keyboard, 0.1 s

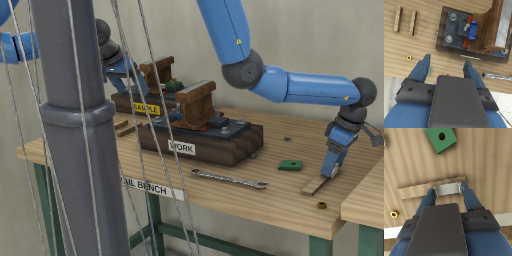R 330 600 1326, -26 95 19, 59 0 81, 65. L -209 411 1561, 30 85 43, 83 0 -56, 80. Base. Camera 631, -3 33 94, 100 8 0

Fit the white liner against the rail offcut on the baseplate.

R> a3 r11 w2 x9
